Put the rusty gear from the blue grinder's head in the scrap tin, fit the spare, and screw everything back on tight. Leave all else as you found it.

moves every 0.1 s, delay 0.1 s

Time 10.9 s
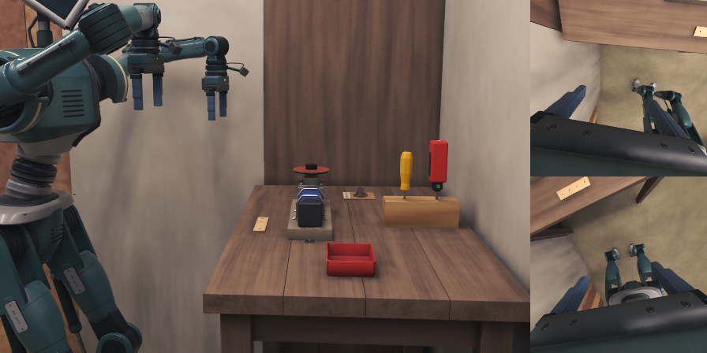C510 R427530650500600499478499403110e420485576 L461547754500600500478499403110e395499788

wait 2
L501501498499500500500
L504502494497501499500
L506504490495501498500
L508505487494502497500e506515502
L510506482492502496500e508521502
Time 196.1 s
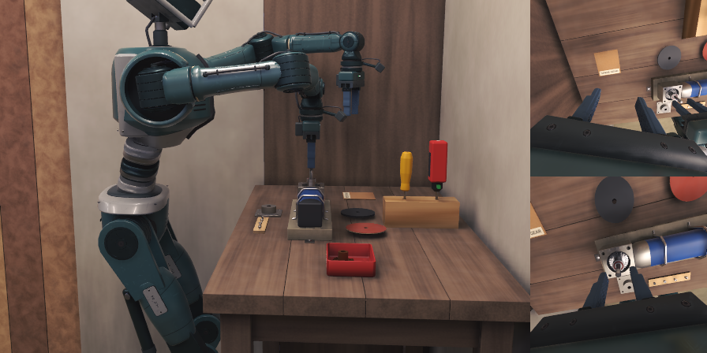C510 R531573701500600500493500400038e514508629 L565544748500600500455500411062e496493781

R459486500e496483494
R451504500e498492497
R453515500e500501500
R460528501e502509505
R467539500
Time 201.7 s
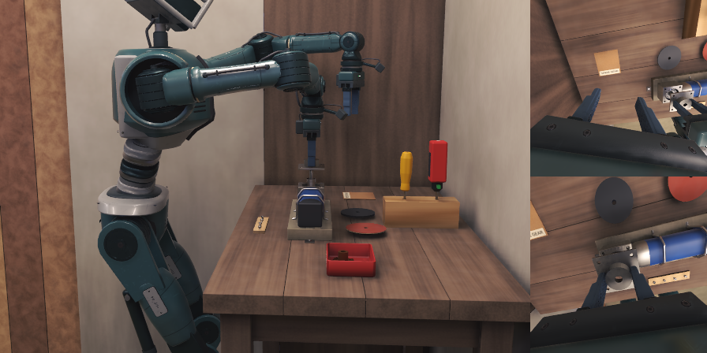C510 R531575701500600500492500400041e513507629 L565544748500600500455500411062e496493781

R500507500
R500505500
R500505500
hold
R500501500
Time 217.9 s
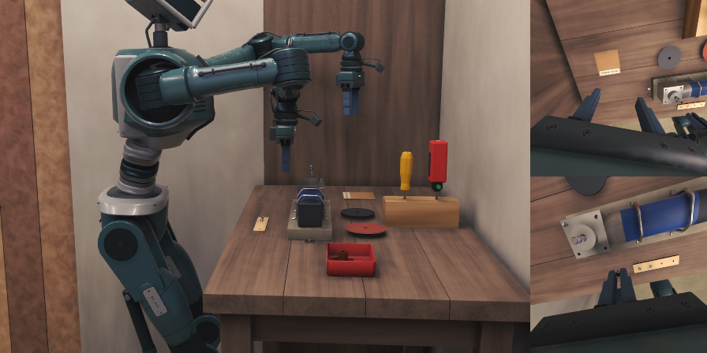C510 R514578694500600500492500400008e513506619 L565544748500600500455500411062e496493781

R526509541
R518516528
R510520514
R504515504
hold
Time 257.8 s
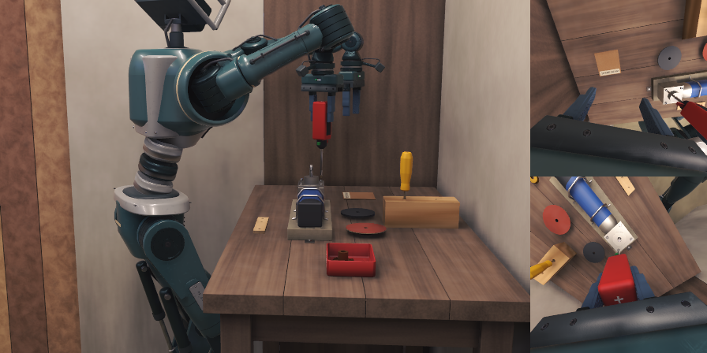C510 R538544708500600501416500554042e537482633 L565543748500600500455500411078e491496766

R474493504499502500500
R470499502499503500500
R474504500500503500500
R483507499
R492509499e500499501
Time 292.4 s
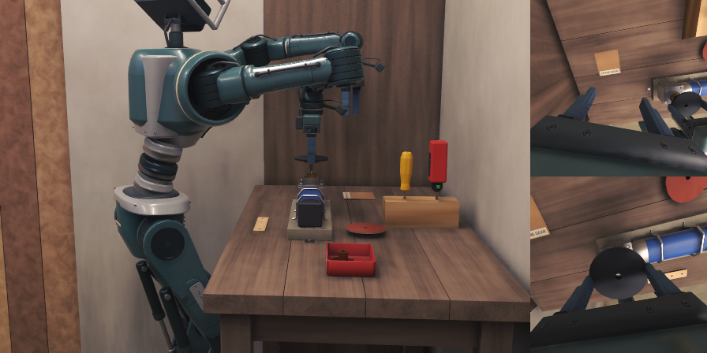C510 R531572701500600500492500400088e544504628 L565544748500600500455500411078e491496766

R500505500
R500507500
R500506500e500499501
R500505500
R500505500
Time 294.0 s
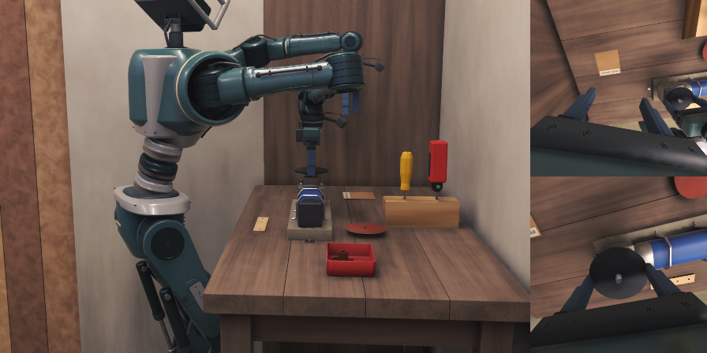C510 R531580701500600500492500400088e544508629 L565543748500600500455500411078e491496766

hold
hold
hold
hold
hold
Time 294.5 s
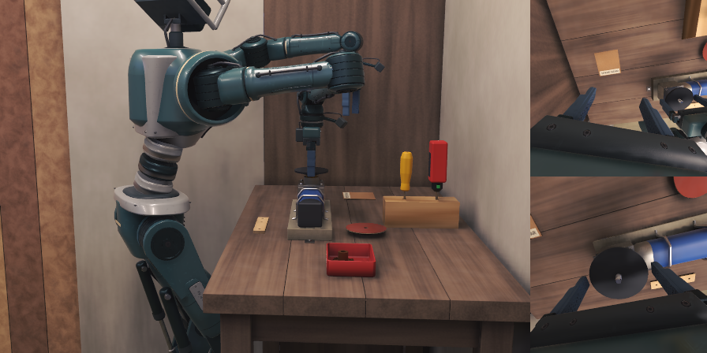C510 R531580701500600500491500400110e544508629 L565544748500600500455500411078e491496766

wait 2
R500487500
R502474497
R510469484
R518474468
R525485456e485496451
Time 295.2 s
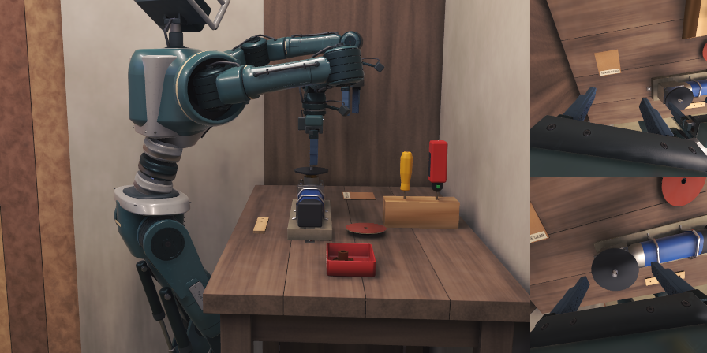C510 R534570697500600500491500400110e543504625 L564543749501600500455500411078e491496766

R528495451
R529503450
R530507449
R529511450500500499500
R529516451
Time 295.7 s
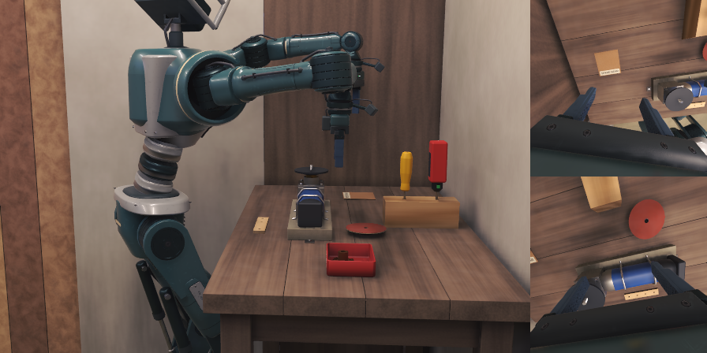C510 R548570671499600501491500400110e534507600 L565544749501600500455500411078e491496766

R526524455
R524533460
R519542468e491511490
R514547477e497507497
R508544487e502508501
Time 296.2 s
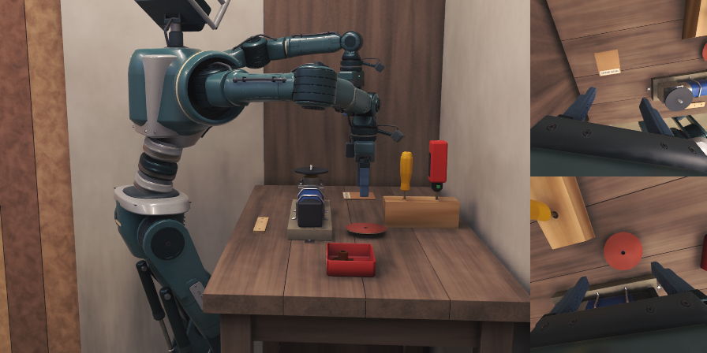C510 R560586651500600501491500400110e524514587 L565543748501600500455500411078e491496766

R504534495
R501519499
R500507500
hold
hold
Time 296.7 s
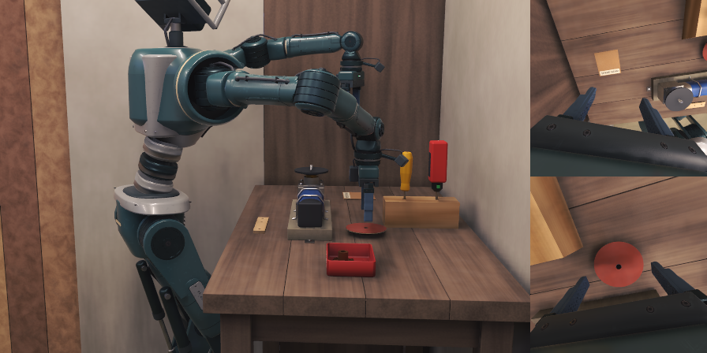C510 R562598648500600500491500400110e525517588 L565544748501600500455500411078e491496766

R500508500
R500516500
R499521500
R500519500
R500515500
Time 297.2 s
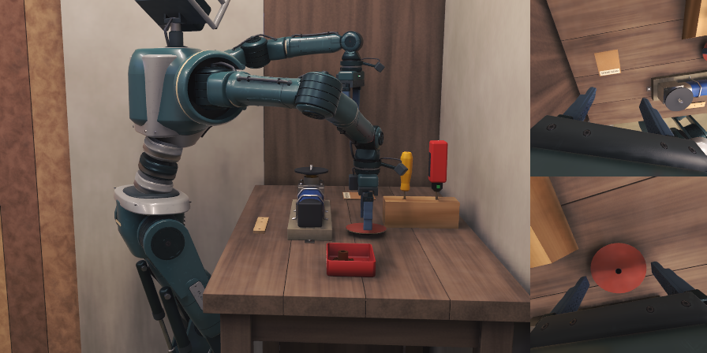C510 R562604648500600500491500400110e526519589 L565544748500600500455500411078e491496766

R500510501
R500505500
hold
hold
R500500500500499500479
hold
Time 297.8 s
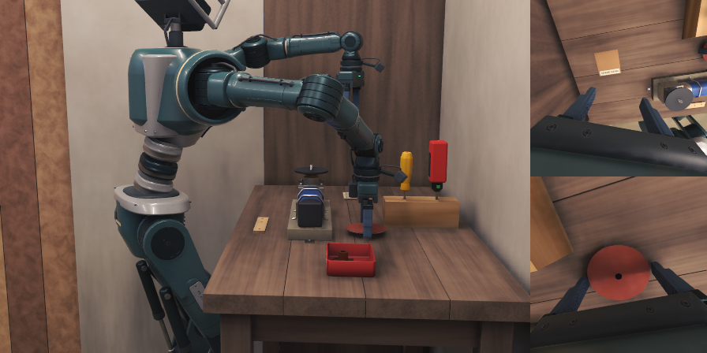C510 R562608648500600500491500400110e527520590 L565543748501600500455500411078e491496766

hold
hold
hold
hold
R500500500500500500494
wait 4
R500489500
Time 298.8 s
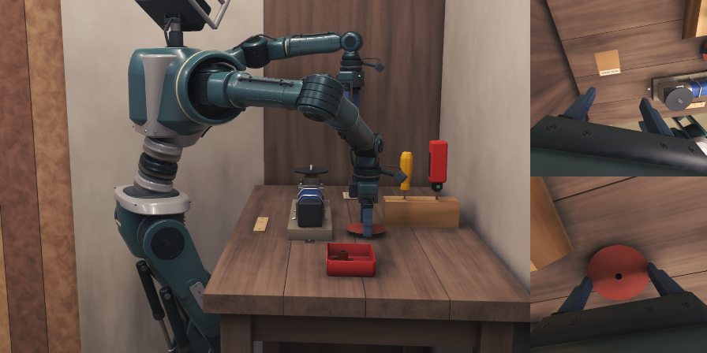C510 R562608648500600500492500400093e527520590 L565543748500600500455500411078e491496766

R499476501
R498461503
R496453506
R493451512e498486499
R489453519
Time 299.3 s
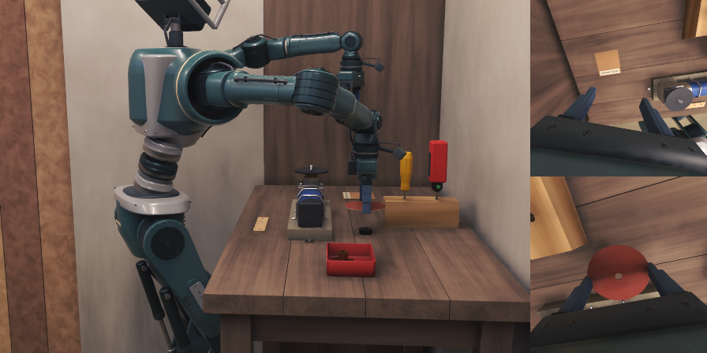C510 R561592650500600501492501400093e525517587 L565543748500600500455500411078e491496766

R485458527
R481464532
R478471537
R476478541e519486528
R475485544500500501500e520484531
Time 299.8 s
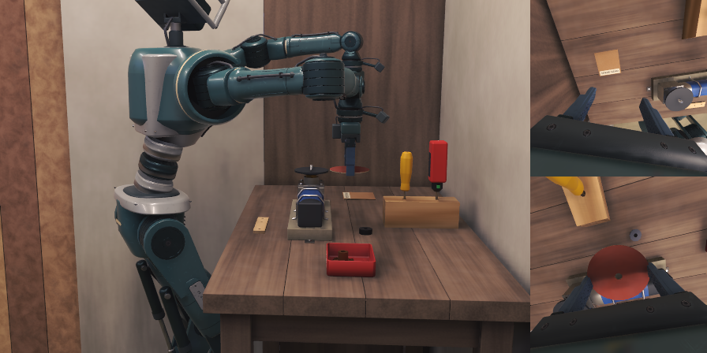C510 R551572666500600500492500400093e529510593 L565544748500600500455500411078e491496767

R474489545
R473493546
R473497545
R474501545
R475506543e513494547
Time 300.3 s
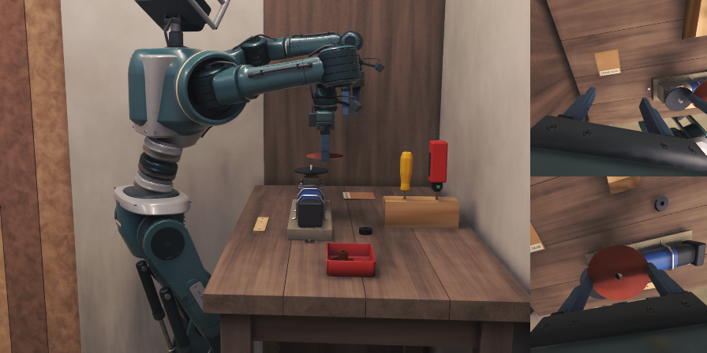C510 R538568690500600500492500400093e539504613 L565543748500600500455500411078e491496766

R482513531e509500534
R489517518e505504522
R496513507e503507508
Re501503502
hold
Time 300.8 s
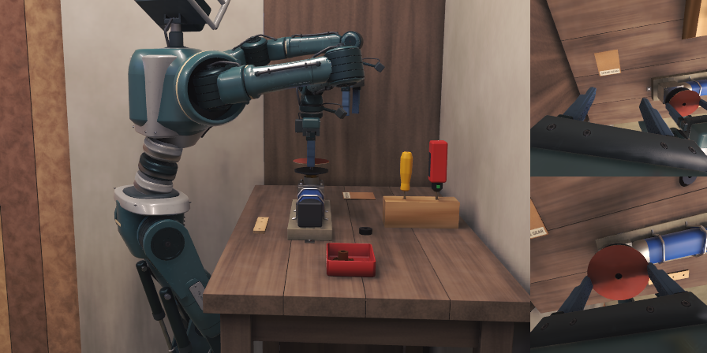C510 R531574701500600500492500400093e544504629 L565543748500600500455500411078e491496766

hold
R500503500
R500506500
R500506500
R500505500
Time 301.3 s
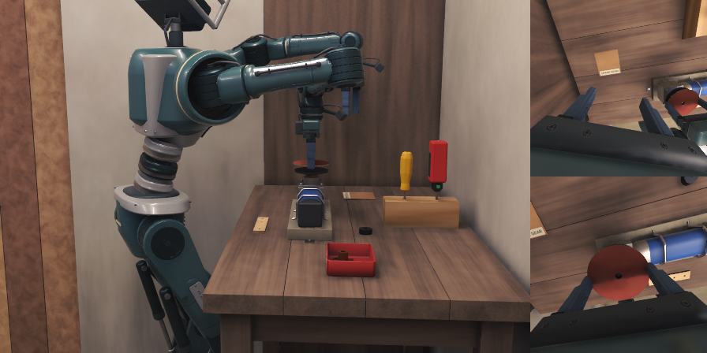C510 R531575701500600500492500400093e544505629 L565544748500600500455500411078e491496766

R500505500
R500504500
R500502500
R500501500
hold
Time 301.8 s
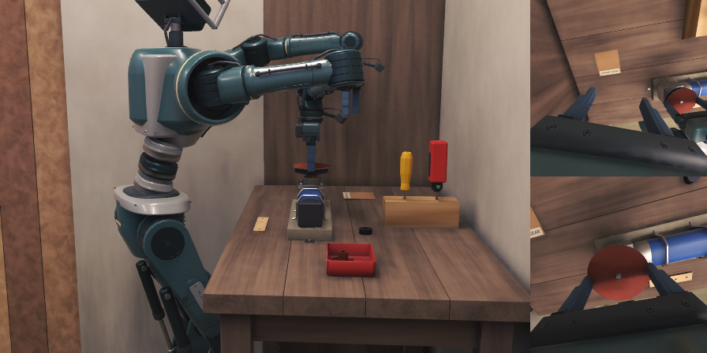C510 R531577701500600500492500400093e544506629 L565544749500600500455500411078e491496766

hold
R500502500
R500504500
R500506500
R500505500
hold
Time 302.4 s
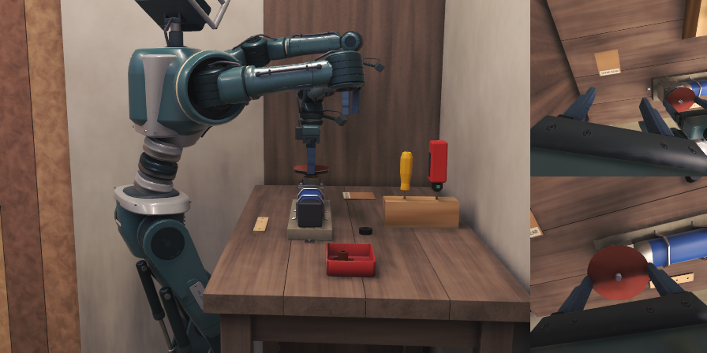C510 R531579701500600500492500400093e544507629 L565543748500600500455500411078e491496766

hold
R500500500
hold
R500500500500500500517
hold
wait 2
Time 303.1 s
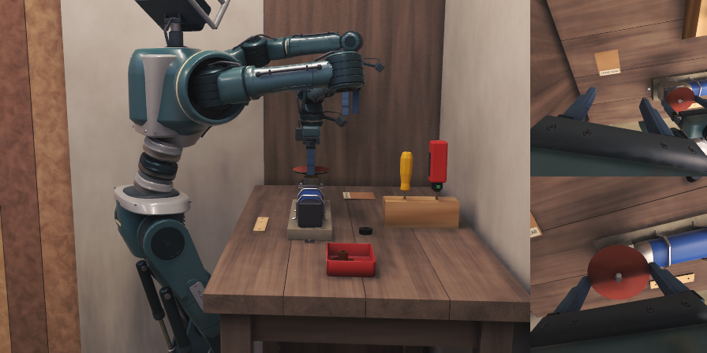C510 R531579701500600500492500400107e544507629 L565543748500600500455500411078e491496766

hold
hold
R500487500
R502475497500500500460
R510471482500500500460
R520477466500500500460
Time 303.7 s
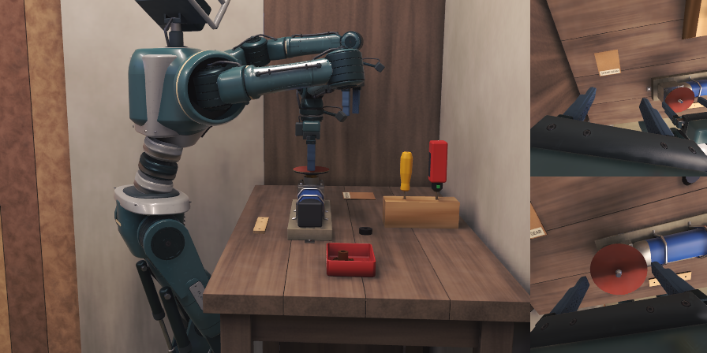C510 R531574701500600500492500400108e544505628 L565544749500600500455500411078e491496766

R527487454500500500460
R528496450500500500460e481503451
R529503449499500500465
R529506450
R529512451
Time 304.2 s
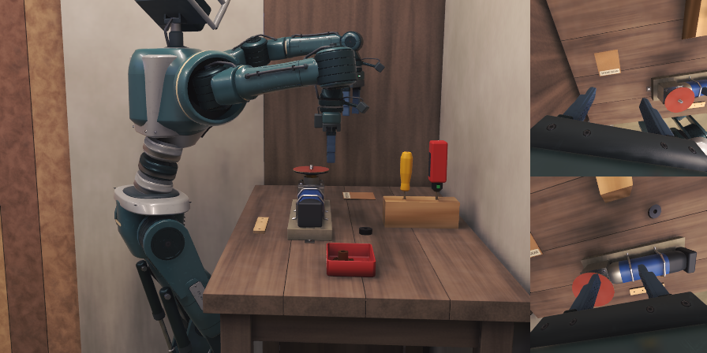C510 R542568681500600501492501400067e536505604 L565544748500600500455500411078e491496766

R528517452
R526525455
R524533460
R519542469
R514548478e496510495
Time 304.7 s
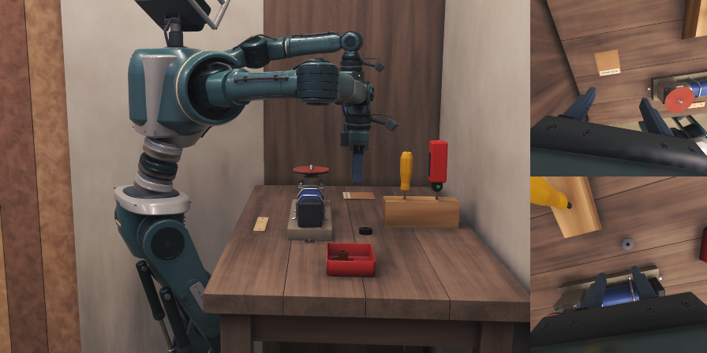C510 R558579655499600500492500400046e525513588 L565543748501600500455500411078e491496766

R507544488e502507502
R503535495
R501519499
hold
hold
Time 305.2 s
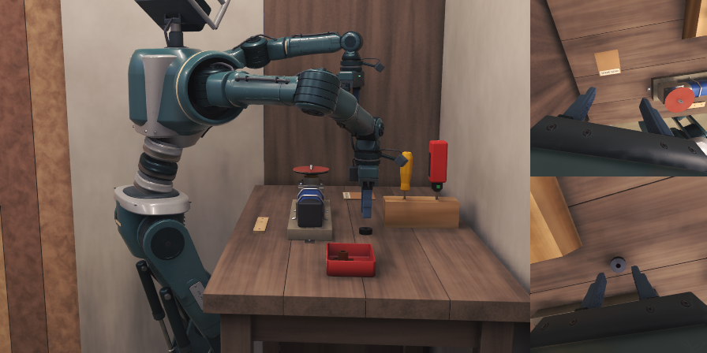C510 R562599648499600500492500400046e525517588 L565544749500600500455500411078e491496766

hold
hold
R500508501
R500517501
R500522500
R500521500
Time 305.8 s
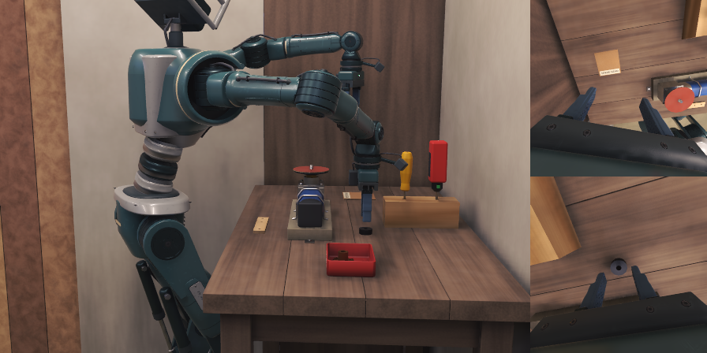C510 R562601648500600500492500400046e526518589 L565543748501600500455500411078e491496766

R500517500
R500511500
R500505500
hold
hold
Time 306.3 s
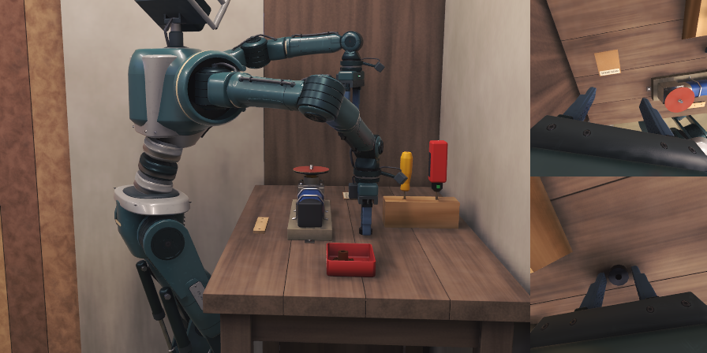C510 R562609648500600500492500400046e528520591 L565544748500600500455500411078e491496766

R500500500501500500460
R500500500501500500460
R500500500500500500460
R500500500500500500465
hold
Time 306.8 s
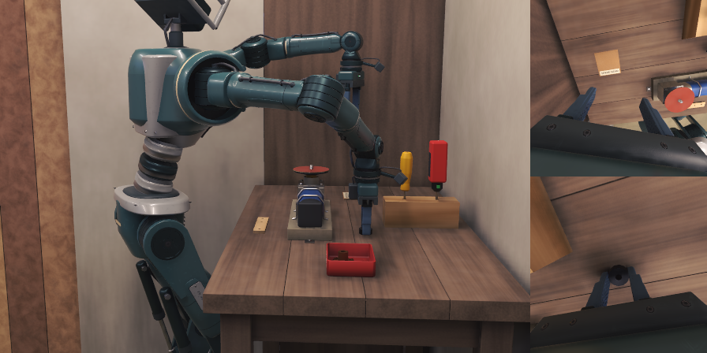C510 R562609648500600500492500400032e527520591 L565543748500600500455500411078e491496766

hold
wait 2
R500488500
R499475501
R498460503
R496452506
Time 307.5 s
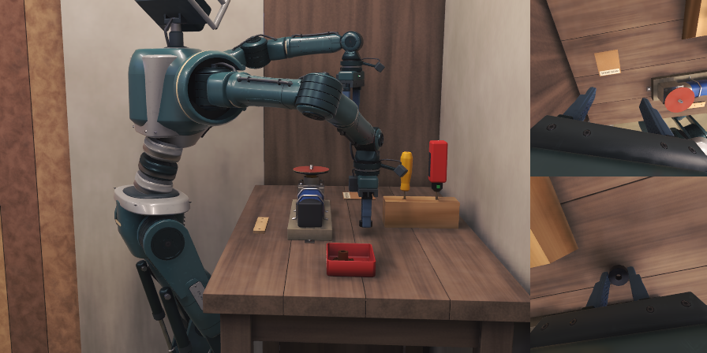C510 R561603649500600501492501400032e526519589 L565544748500600500455500411078e491496766

R494448511e497485498
R490450517
R486455525
R482461531
R479468536
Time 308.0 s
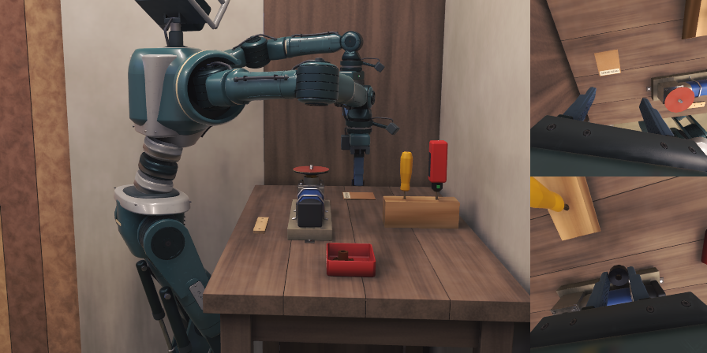C510 R556578658500600501492501400032e525513589 L565543748500600500455500411078e491496766

R476474540e518483527
R475481544
R474486546
R473491546
R472495547
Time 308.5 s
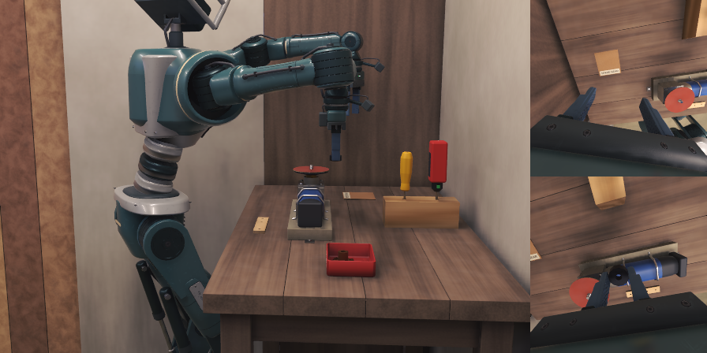C510 R544566679500600500492500400032e535505603 L565544749500600500455500411078e491496766

R473500547
R475506544e514495546
R481513532e509498536
R489517519
R496512507
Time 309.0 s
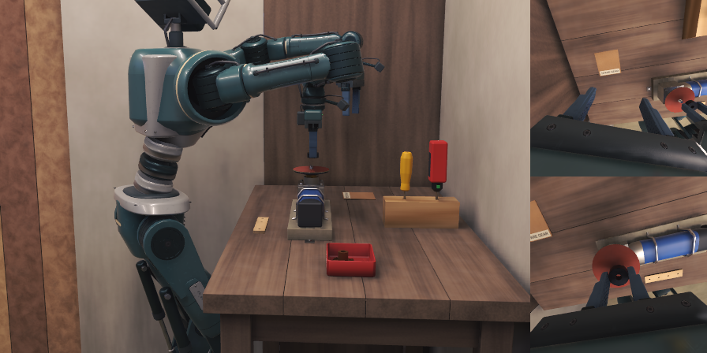C510 R532568699500600500492500400032e543502626 L565543749501600500455500411078e491496766

R499505502
hold
hold
R501503499
R501506499
R501507500
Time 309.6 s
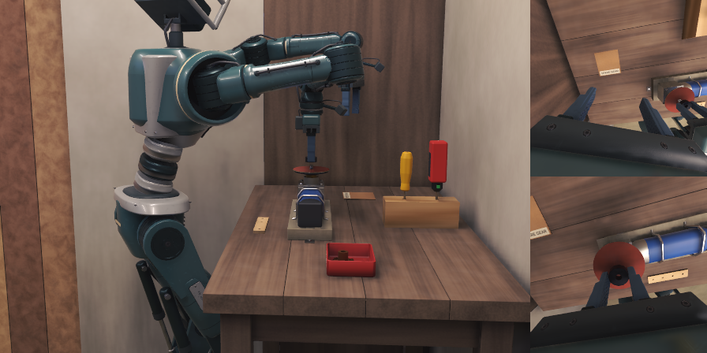C510 R531572701500600501492501400032e544503628 L565543748501600500455500411078e491496766

R500506500
R500506500
R500506500
hold
R500501500499500500500
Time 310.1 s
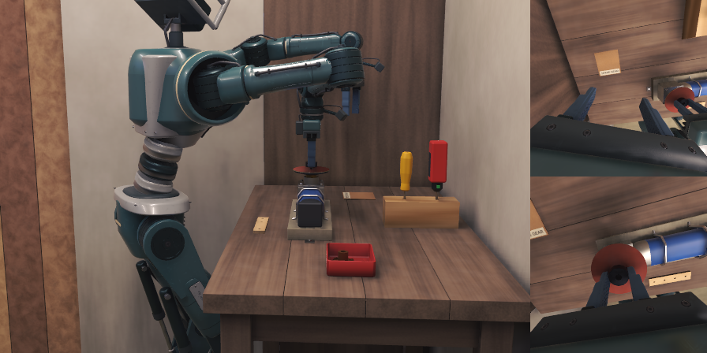C510 R531575701500600501492501400032e544505628 L565543749501600500455500411078e491496766

hold
hold
R500501500500523500500
R500501500500547500500
R500501500500558501500e499495502
R500501500500558501500
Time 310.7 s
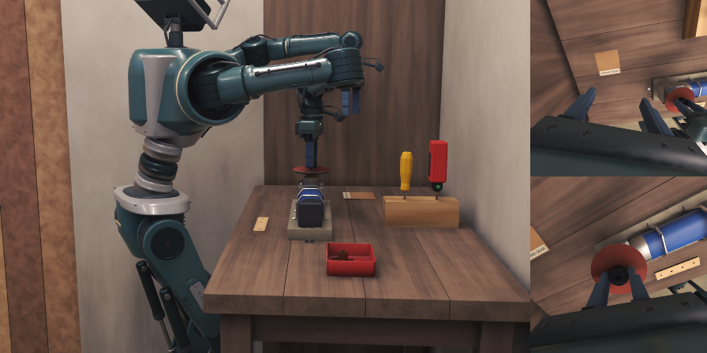C510 R531575701500600500461501408032e544505629 L565543748501600500455500411078e491496766

R500501500500558501500
R500501500500559501500
R500501500500559501500
R500501500500559501500e500497500
R500501500500558501500
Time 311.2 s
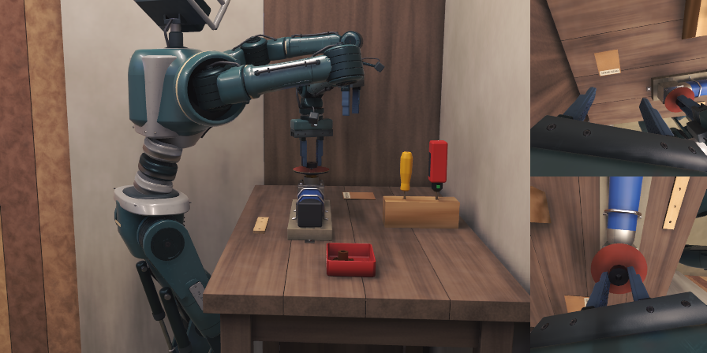C510 R531575701501600500401501488032e544504629 L564543748501600500455500411078e491496766

R501501500500558501500
R501501500501558501500e499496500
R501501500501559501500
R501501500501558501500
R501501500501558501500
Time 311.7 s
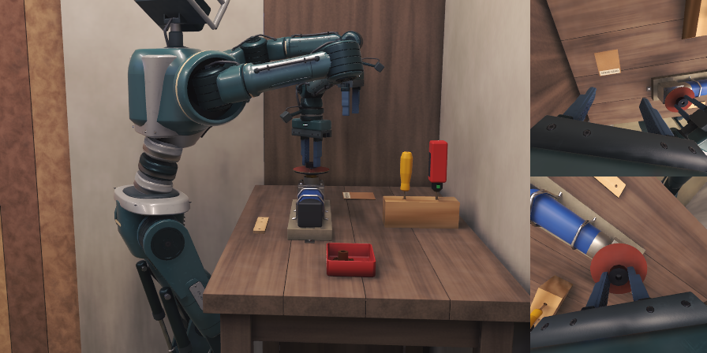C510 R531576701501600500440501580032e543501630 L564543749501600500455500411078e491496766

R501500500501559501500e499496500
R501500500501555501500
R501500500501535501500
R501500500501514500500
hold
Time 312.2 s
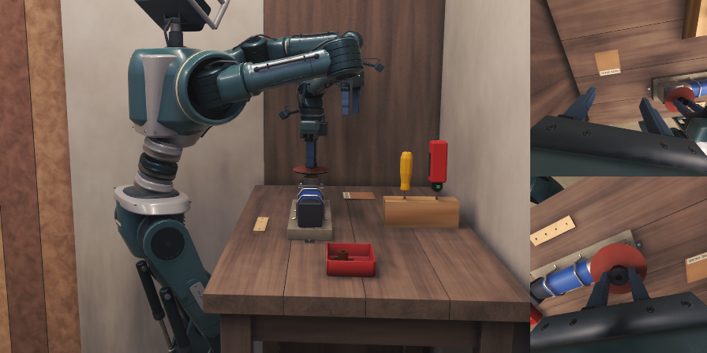C510 R531576701500600500527500596032e543500630 L564543749501600500455500411078e491496766

hold
R501500500500500500510
R501500500500500500507
hold
hold
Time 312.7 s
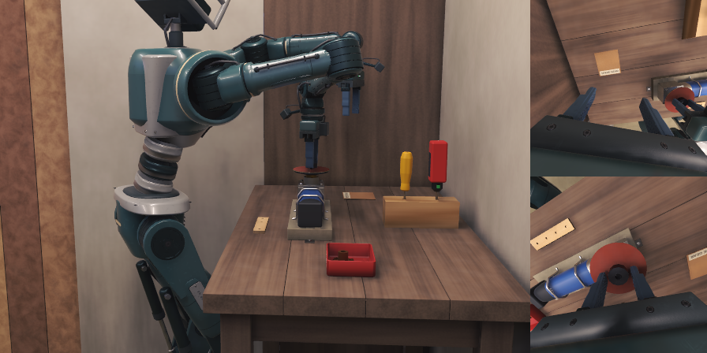C510 R531576701500600499529501596042e543500630 L565543748500600500455500411078e491496766

R499500500501496500500
R500500500500476500500
R500500500500455499500e500501500
R500500500500445499500
R500500500500442500500
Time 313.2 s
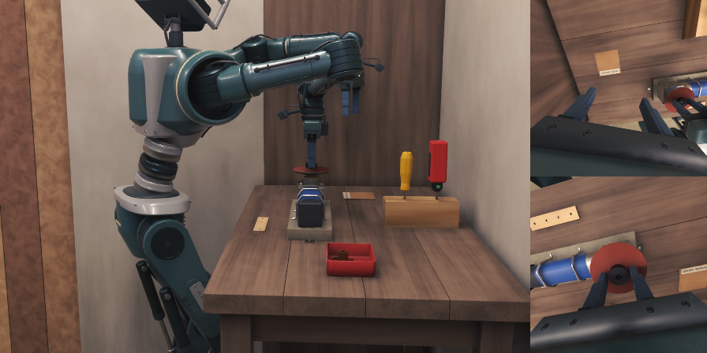C510 R531576701500600500497500600039e543501630 L565544748500600500455500411078e491496766

R500500500500442500500e501504498
R500500500500442500500
R500500500500442499500
R500500500500442499500e500501500
R500500500500442500500
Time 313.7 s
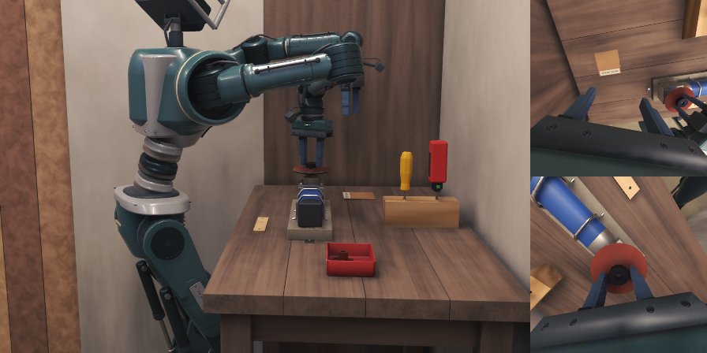C510 R531576701500600500412500548039e544503629 L565543748501600500455500411078e491496766

R500500500500441500500
R500500500500441500500
R500500500500442500500e500500500
R500500500500442500500
R500500500500442499500
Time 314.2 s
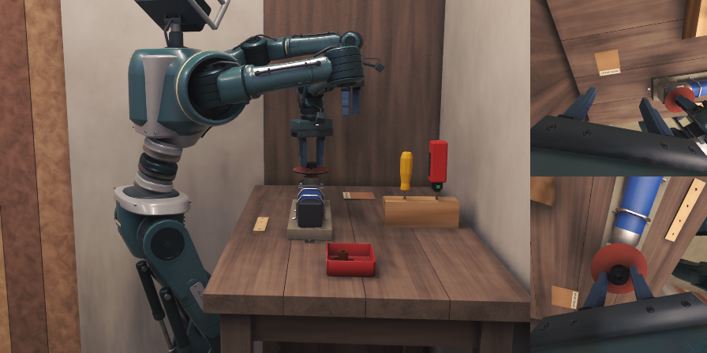C510 R531576701500600500414500448039e544504629 L565543748500600500455500411078e491496766

R500500500500442499500
R500500499500441500500
R500500500500441500500e500501499
R501500500500441500500
R500500500500442499500
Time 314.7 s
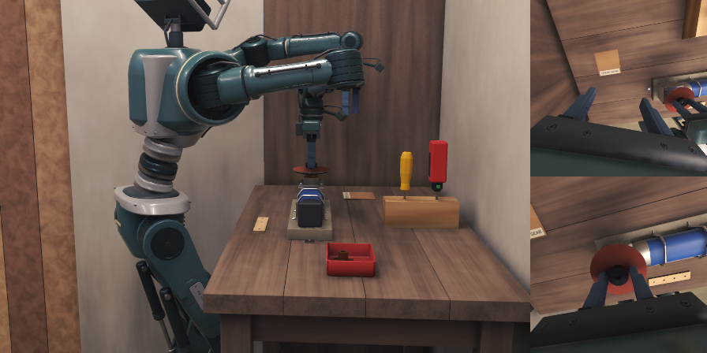C510 R531576701500600500502500400039e544506629 L565544748500600500455500411078e491496766

R500500500500443499500
R500500500500442500500e500500500
R500500500500445500500
R500499500500465500500
R500500500500486500500
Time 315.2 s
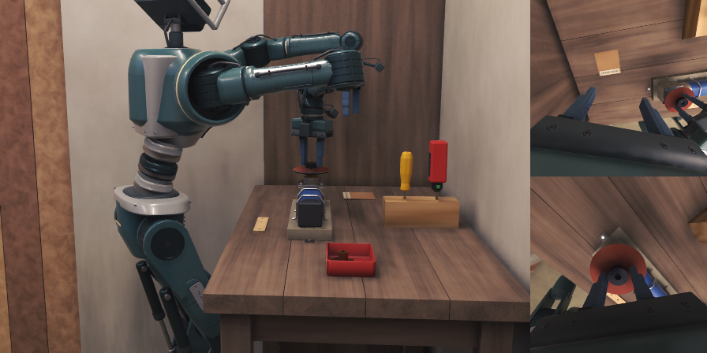C510 R531575701500600500587500450039e544507628 L565543748501600500455500411078e491496766

hold
R500500500500500500483
hold
hold
hold
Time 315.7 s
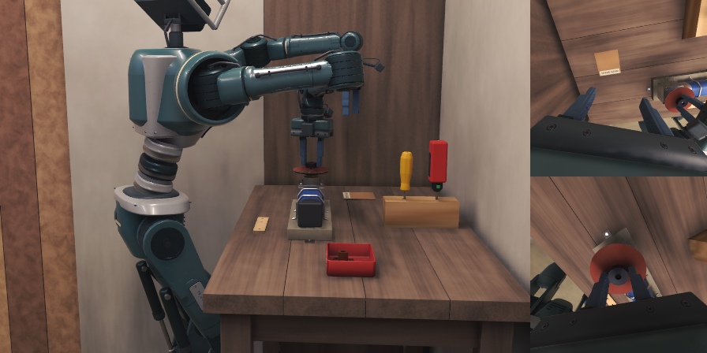C510 R531575701500600500592501462033e544507628 L565544749500600500455500411078e491496766

R501500500500504500500
R501500500500523500500
R501500500500545500500
R501500500499556500500e500496501
R501500500499559500500
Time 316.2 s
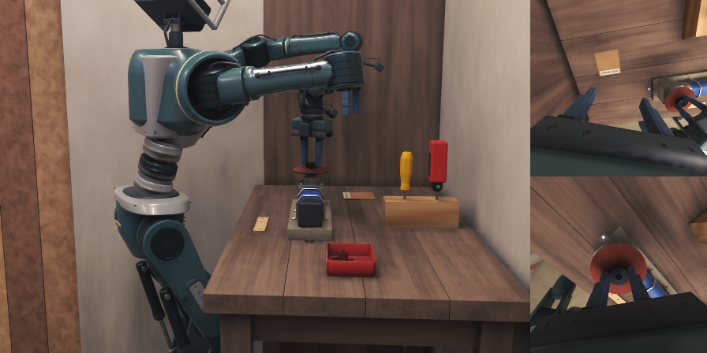C510 R531575701500600500576500435033e544507628 L564543748501600500455500411078e491496766

R501500500500559500500
R501500500500559500500e500496499
R501500500500558500500
R501500500500559500500
R501500500500559501500e499496500
